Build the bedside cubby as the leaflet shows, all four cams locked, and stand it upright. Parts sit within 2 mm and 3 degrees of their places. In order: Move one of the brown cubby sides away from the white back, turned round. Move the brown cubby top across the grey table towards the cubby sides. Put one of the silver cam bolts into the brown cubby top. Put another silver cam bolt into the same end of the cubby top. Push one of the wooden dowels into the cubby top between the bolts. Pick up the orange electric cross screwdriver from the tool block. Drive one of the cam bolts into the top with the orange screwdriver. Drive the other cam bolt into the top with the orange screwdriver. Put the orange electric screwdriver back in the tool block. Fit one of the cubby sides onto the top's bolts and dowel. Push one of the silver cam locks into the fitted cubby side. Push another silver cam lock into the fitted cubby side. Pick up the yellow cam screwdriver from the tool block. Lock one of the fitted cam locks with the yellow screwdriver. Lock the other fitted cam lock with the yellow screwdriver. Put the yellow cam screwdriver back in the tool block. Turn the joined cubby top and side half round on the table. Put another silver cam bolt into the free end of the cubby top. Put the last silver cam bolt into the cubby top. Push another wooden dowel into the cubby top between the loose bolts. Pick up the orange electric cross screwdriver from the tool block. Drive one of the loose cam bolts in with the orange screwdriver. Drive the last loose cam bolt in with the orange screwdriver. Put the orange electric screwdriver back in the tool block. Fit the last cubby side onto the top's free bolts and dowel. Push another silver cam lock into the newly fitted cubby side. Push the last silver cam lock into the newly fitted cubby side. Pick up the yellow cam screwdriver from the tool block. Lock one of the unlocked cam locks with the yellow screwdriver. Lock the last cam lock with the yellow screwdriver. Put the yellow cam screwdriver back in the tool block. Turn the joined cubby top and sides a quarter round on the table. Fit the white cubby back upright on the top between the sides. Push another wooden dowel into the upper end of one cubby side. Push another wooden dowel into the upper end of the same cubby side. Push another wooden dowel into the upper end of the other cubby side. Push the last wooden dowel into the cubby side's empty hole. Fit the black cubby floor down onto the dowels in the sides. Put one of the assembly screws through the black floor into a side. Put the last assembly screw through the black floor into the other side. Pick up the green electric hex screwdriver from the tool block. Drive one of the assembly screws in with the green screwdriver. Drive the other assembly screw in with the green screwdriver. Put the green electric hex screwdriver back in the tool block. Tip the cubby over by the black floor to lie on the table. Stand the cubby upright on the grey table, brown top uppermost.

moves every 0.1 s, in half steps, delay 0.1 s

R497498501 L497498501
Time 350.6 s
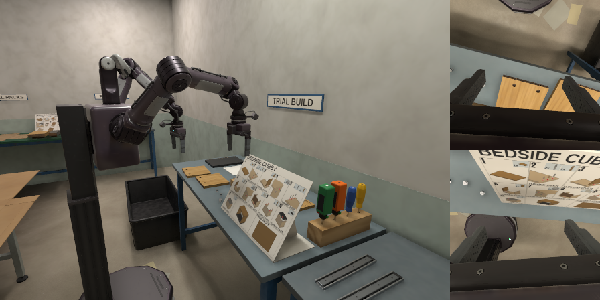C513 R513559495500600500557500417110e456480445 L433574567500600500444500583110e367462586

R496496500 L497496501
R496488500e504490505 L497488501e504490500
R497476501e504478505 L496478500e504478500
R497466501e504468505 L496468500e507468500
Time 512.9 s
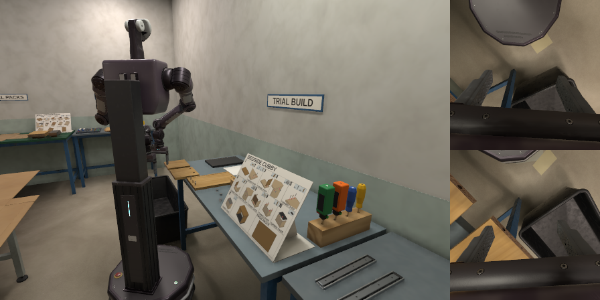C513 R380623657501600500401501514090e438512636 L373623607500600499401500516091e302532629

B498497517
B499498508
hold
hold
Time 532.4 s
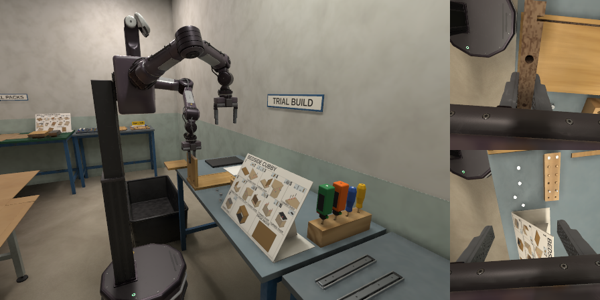C513 R500533543500600500592500540090e466450479 L449599586500600501592500540016e435485644

L497536503e498522493
hold
L497534503
hold
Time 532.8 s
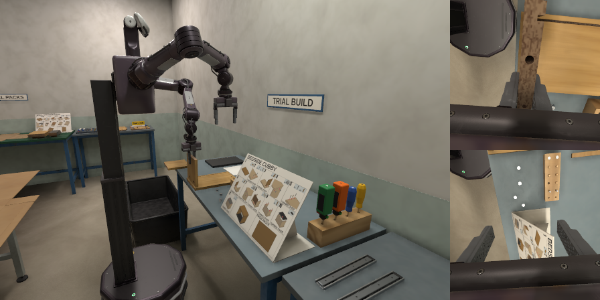C513 R500533543500600500592500540090e466450479 L449600586500600500592500540016e435486643

hold
hold
L497514503
L497502503500500500520
L497498503
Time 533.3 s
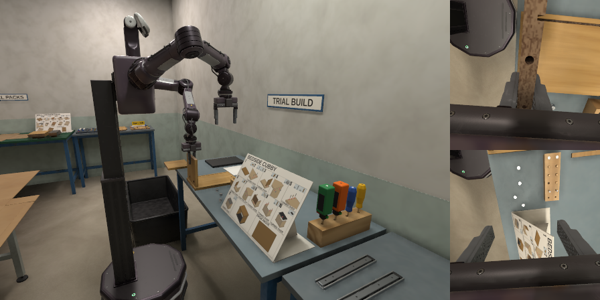C513 R500534542500600500592500540090e466450479 L449600586500600500592500540016e435486644

hold
hold
hold
hold
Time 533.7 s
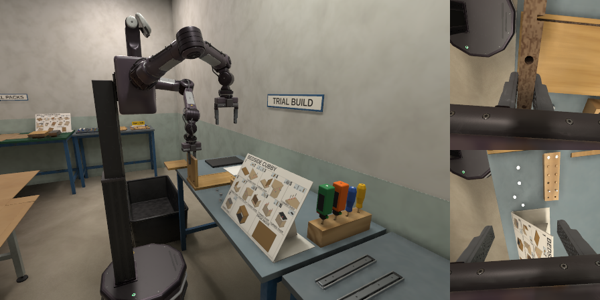C513 R501533542500600500592500540090e466450479 L449600586500600500592500540033e435486644

L497498501
L497486501
L497470501
L497454501
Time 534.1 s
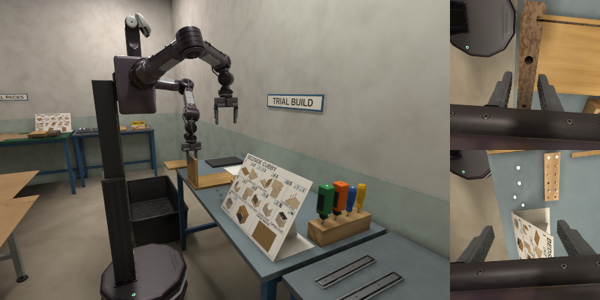C513 R501533542500600500592500540090e466450479 L449598586500600500592500540036e435485645

L496446499
L496452500
L497464501e503472499
L497482501e502486494
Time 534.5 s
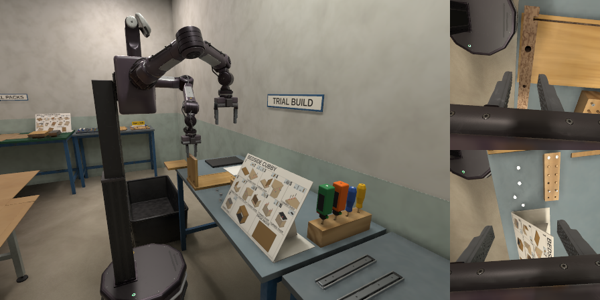C513 R500533542500600500592500540090e466450479 L449588586500600500592500540036e434479647

hold
L497500501
hold
hold
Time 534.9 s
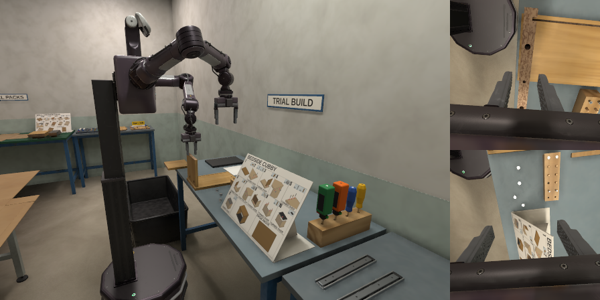C513 R501533542500600500592500540090e466450479 L449586586500600500592500540036e434477647

hold
R493518506500508500460e506516507 L496486520
R490540509500516500460 L495472541
R488564515500524500460 L493460566
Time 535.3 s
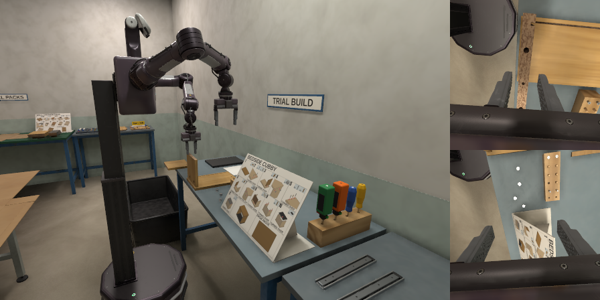C513 R500538543500600500594500534090e467453479 L449583590500600500592500540036e432475652

R486580520500532500500 L493450583
R484590519500534500500 L492446591
R484588518501534498460e524530527 L490446591
R483588517501534498469 L491446589e441454563
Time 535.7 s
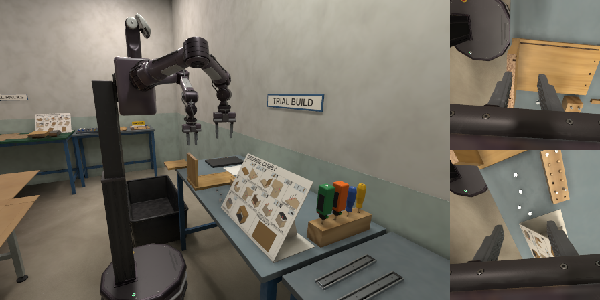C513 R498555547500600500599500513054e470458482 L448573607500600500592500540036e425468665

R483588517501534498500e525552525 L491446587e437454557
R483588515500534500500 L491446587
R485588516500536500500e521560528 L491446589
R484588519501536498500e518562526 L493446590
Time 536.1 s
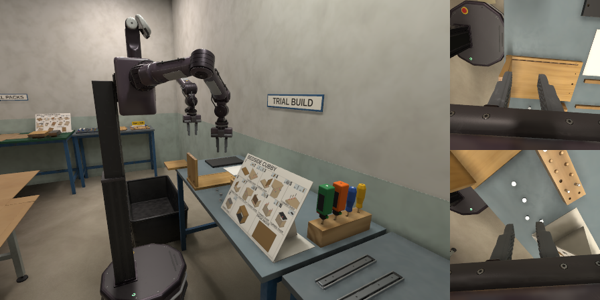C513 R494575550500600500599500486030e475468488 L446561626500600500592500540036e410459679

R482588519501534498500 L491446589
R484588518500534500500 L491446589
R485588516500534500500 L491446589
R485588516501534498500 L492446590
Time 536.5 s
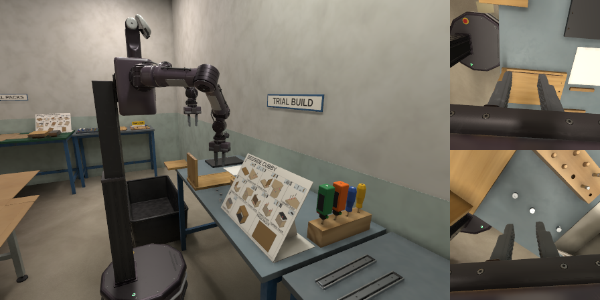C513 R491598555500600499590500457030e479484496 L445548649500600500592500540036e388453690

R484588518501534498500 L492444590e444484512
R485588516500534500500 L491444587
R486584514500532500500 L491448582
R487568512503526499500e495546535 L492458568e475484497
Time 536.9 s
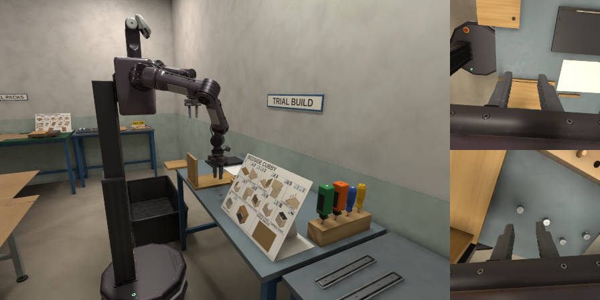C513 R489615558500600499578500438030e479494503 L443537666500600499592500540036e377451692

R492548510503520499500 L494470547e488476491
R497524503 L497482523e498484493
R498506499500502500500
R499498497
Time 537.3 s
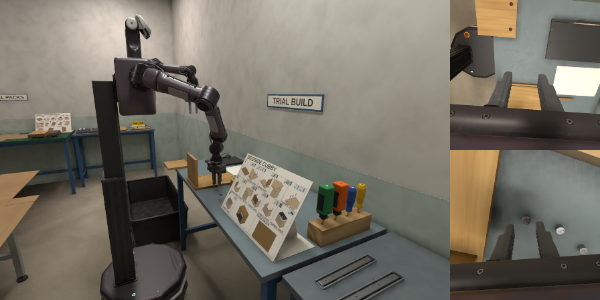C513 R487624560500600500570500429030e478501508 L443532675500600500592500540036e372448692

hold
hold
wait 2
L498500495
hold
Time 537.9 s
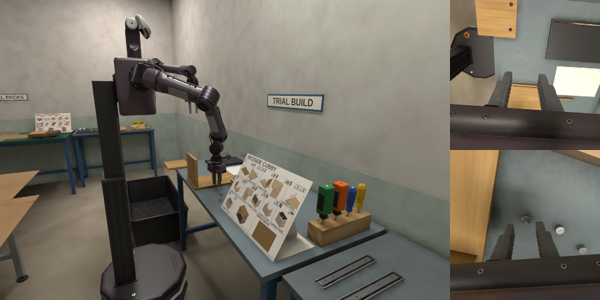C513 R487624560500600500570500429030e478501508 L443532675500600500592500540036e372448692

hold
hold
R499508497
R499518497
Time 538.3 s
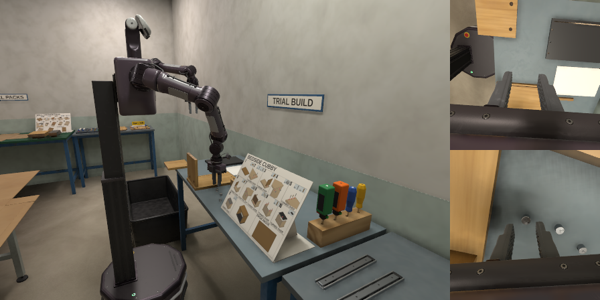C513 R487624560500600500570500429030e478501508 L443532675500600500592500540036e372448692

R499524497
R501526498501502498500
R501526498
R501520498
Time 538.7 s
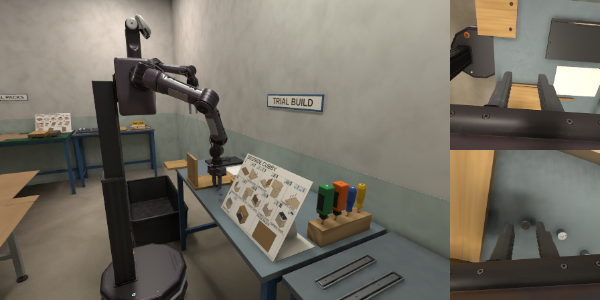C513 R487629560500600500570500428030e477505509 L443532675500600500592500540036e372448692

R499512497
hold
hold
R498498499500500500470
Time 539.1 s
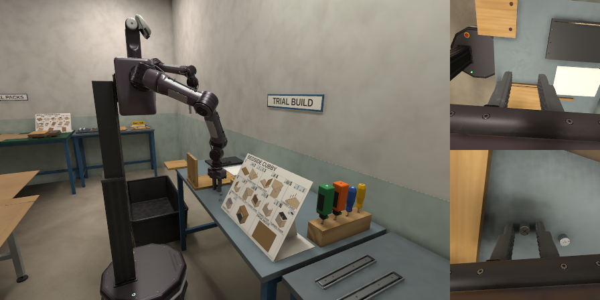C513 R488632560500600500569500428030e477507511 L443532675500600500592500540036e372448692

hold
hold
hold
hold
hold
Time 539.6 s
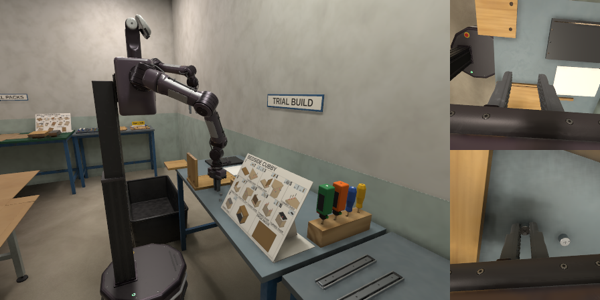C513 R488632560500600500569500428012e477507511 L443532675500600500592500540036e372448692

hold
hold
hold
R499498497
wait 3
R499486497
R501472498
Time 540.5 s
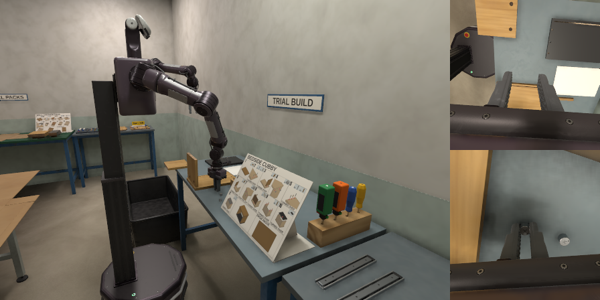C513 R488632560500600500570500428012e477507511 L443532675500600500592500540036e372448692

R506454500
R509438504e511464489
R522426509e513456494
R535422514e513458501
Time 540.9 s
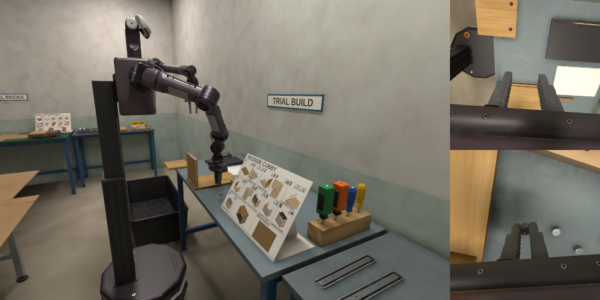C513 R490621561501600500569500428012e478501507 L443532675500600500592500540036e372448692

R540420518e511462504
R542420519e509460504
R543422517e509462510
R541424516e507464509
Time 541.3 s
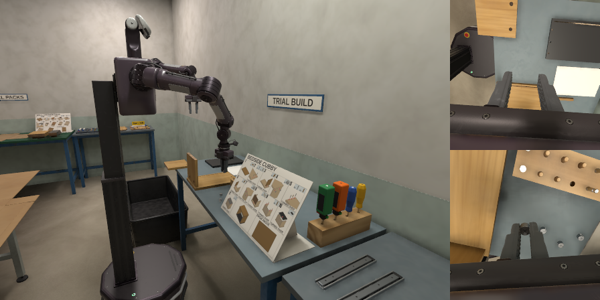C513 R499603565500600500570500428012e481491506 L443532675500600500592500540036e372448692

R533438513e506470513
R522456509
R511476504
hold
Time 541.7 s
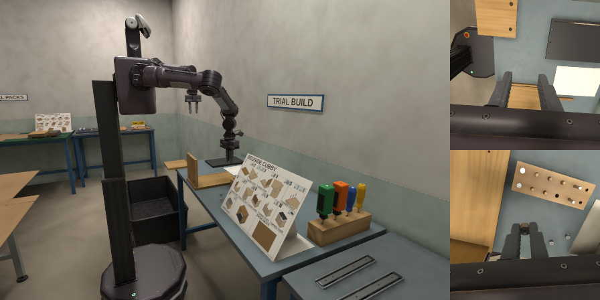C513 R506591568500600500569500428012e482484508 L443532675500600500592500540036e372447692

R498500499
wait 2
B497507495
B493518485
B489531474
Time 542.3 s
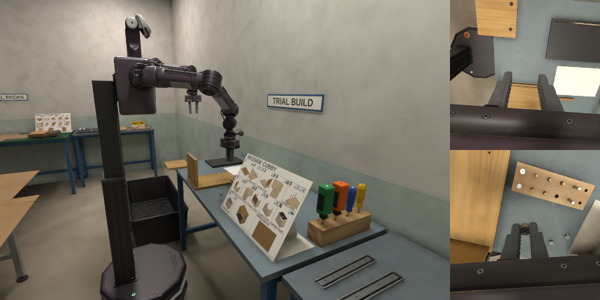C513 R506591567500600500569500428012e481484508 L443532675500600500592500540036e372448692

B485541467
B482548462
B481552458
R498498499 B481552458
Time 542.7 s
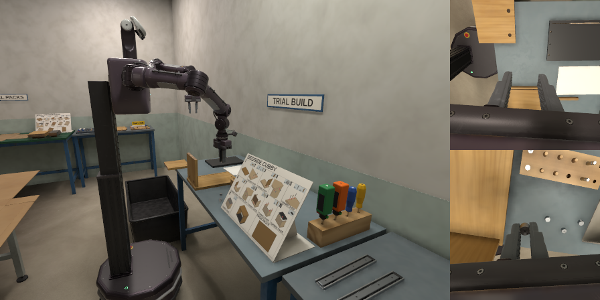C513 R493591567500600500562500421012e463484511 L441532680500600500595500530036e371448705

B482549460
B485542465
B489533473
B492521482
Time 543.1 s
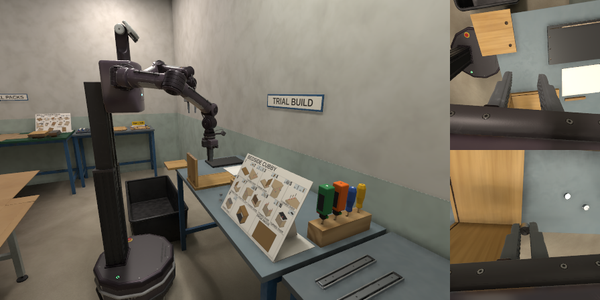C513 R476591570500600499552499414012e440484517 L439532689500600500598500519036e374447720

B496509492
hold
L499496492
hold
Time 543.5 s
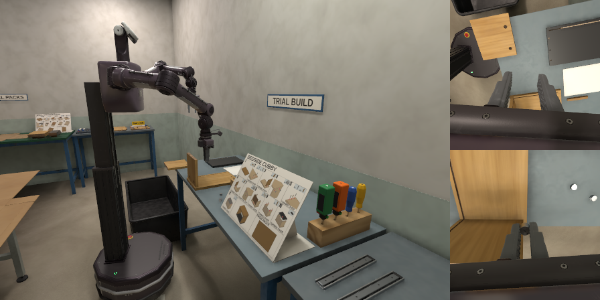C513 R472591571500600500549499413012e434484519 L439532691500600500599500515036e375447724

hold
hold
hold
hold
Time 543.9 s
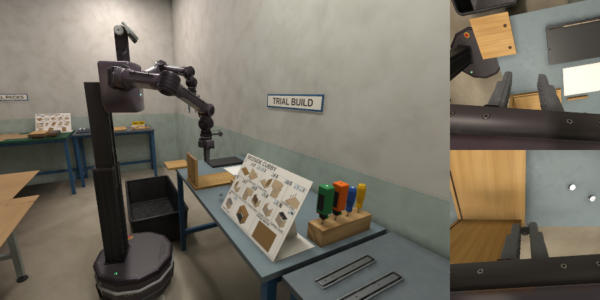C513 R473591570500600500549500413012e434484519 L439532690500600500599500515036e375448724

hold
hold
R500498502507504495500
R503496510511506489500
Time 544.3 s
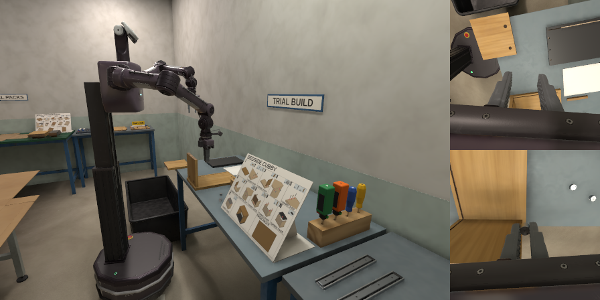C513 R473591570500600500549500413012e434484519 L439532690500600500599500515036e375448725

R504496517518510484500
R506494521525514479500
R508494521527514477500
R510494521527514477500
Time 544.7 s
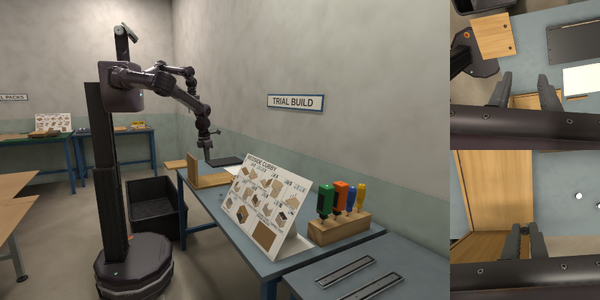C513 R474590574512598512542506410012e430486510 L439532690500600500599500515036e375448725

R509494523527514477500
R510494521525514477500
R510492521525514475500
R507490523527514475500
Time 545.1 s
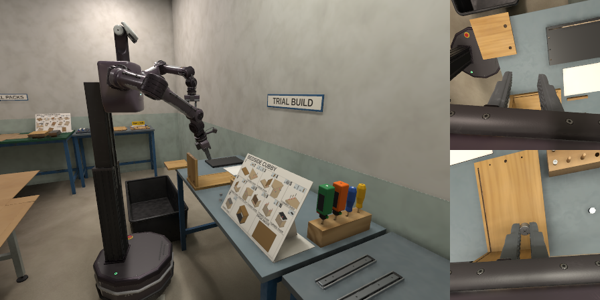C513 R477589579531591528534517408012e423489501 L439532690500600500599500515036e375448724

R504490521527514477500e478514481
R502490520527514477500
R496488520527514477500
R488486517527514477500
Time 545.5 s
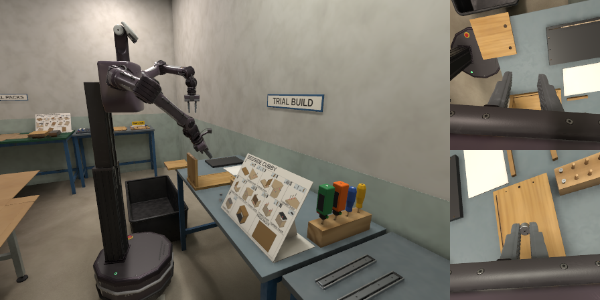C513 R478587584550577541528530409012e417492496 L439532690500600500599500515036e375447724

R478482513527514475500
R468480512527514475500
R458476511525516477500
R448474510525516477500
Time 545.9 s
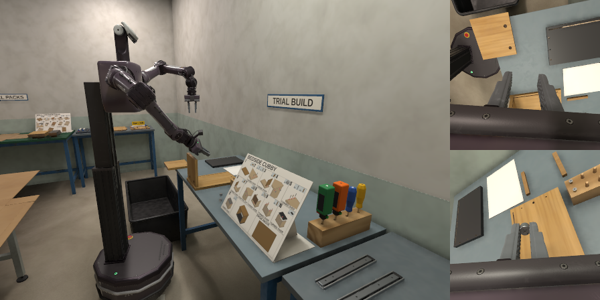C513 R473584587568555548525545414012e410500493 L439532690500600500599500515036e375447724

R437472508527514475500
R427472505527514475500e487556521
R419472504527514475500e482566528
R413478504527514475500e458582527
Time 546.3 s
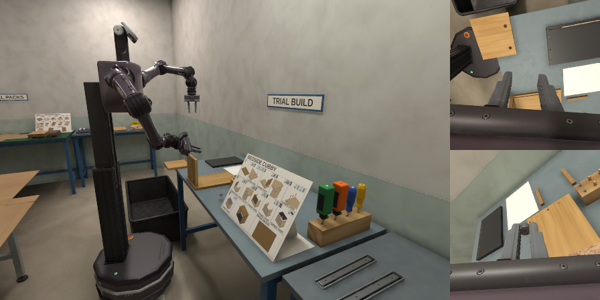C513 R461579588580536549524555420012e407508495 L439532690500600500599500515036e375447724

R409494501527516475500e432596530
R411514501527516475500e415598538
R421544501523512479500e408592545
R437570500516510484500e403580551
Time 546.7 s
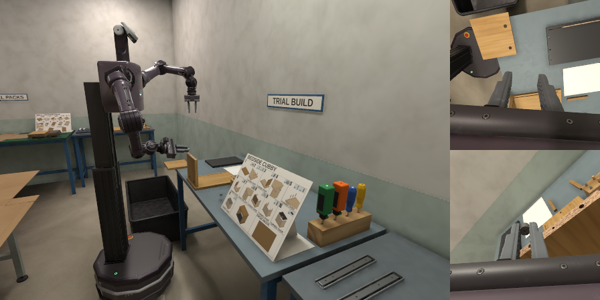C513 R442578589589511544526566430012e393527501 L439532690500600500599500515036e375447724

R460590501509506491500e407564553
R478602501504502497500e416550558
R488606501e425544568
R494606499e432540580
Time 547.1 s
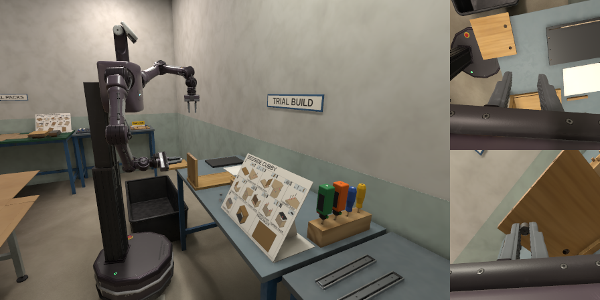C513 R432596589592500540529570434012e373542513 L439532690500600500599500515036e375447724

R498598500500500502500e445534590
R500588498e459530602
R508570501e480520598
R525542511e502510569
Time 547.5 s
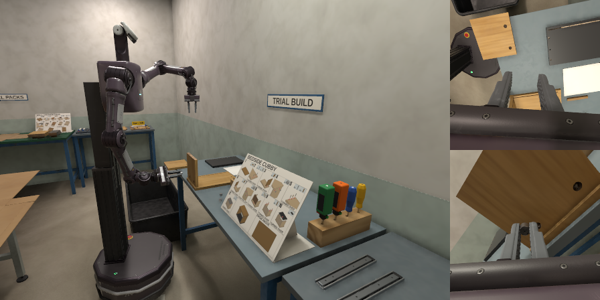C513 R432620589592499540529570435012e360551539 L439532690500600500599500515036e375447724

R539516515e516506536
R537504511
R523500507
R510500501
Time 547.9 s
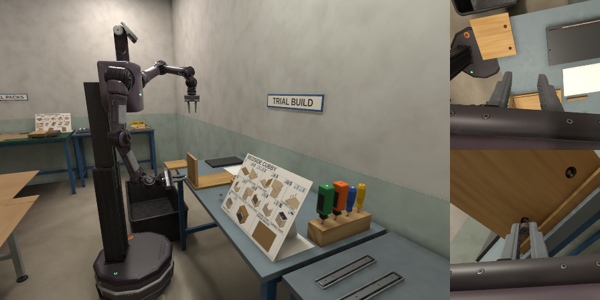C513 R439624592592500540528570434012e362552545 L439532690500600500599500515036e375447724

hold
hold
hold
R506498503492500497500
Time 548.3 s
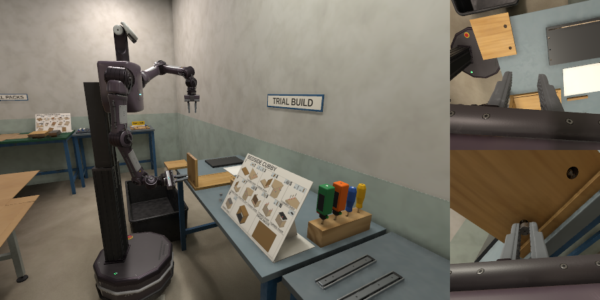C513 R440624593592500540528570434012e363552545 L439532690500600500599500515036e375447724

R511496505487500492500
R509496505
R506498503
R506498503500500500500
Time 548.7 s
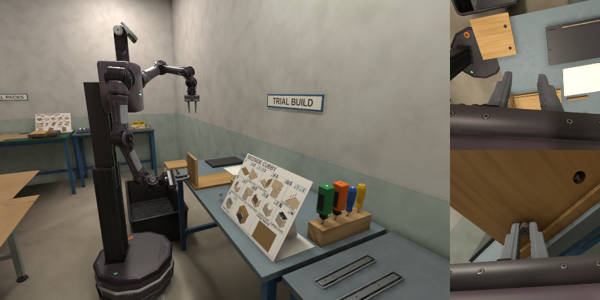C513 R442623594592500540531565430012e364552547 L439532690500600500599500515036e375447724

R506500501
hold
hold
R500498498
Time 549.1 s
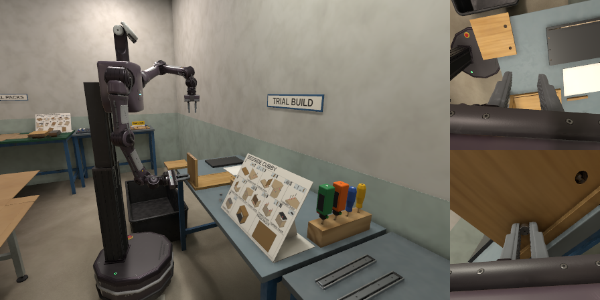C513 R443624595592500540531565430012e365552547 L439532690500600500599500515036e375447724

hold
R500498498500500500514
hold
hold
hold
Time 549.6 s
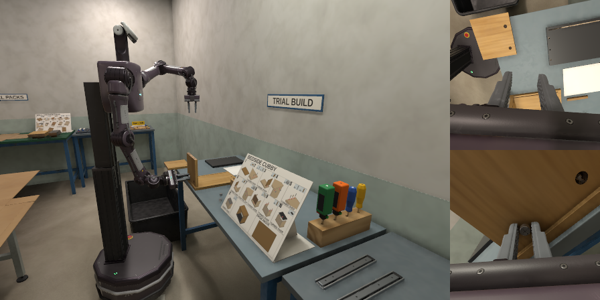C513 R443623595592500540530565430026e365552547 L439532690500600500599500515036e375447724

R496498498
R489498495
R483500492
R487500494
